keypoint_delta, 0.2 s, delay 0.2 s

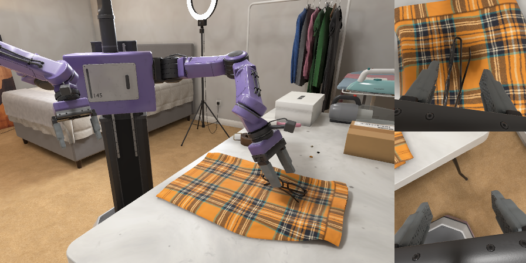R -355 274 699, 30 87 -38, -80 1 -61, 92. L 231 362 618, 45 87 -21, -72 22 -66, 64. Camera 444, -1 34 94, 100 2 0

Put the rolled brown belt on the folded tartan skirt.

R500493500 L500493500500500500500500500
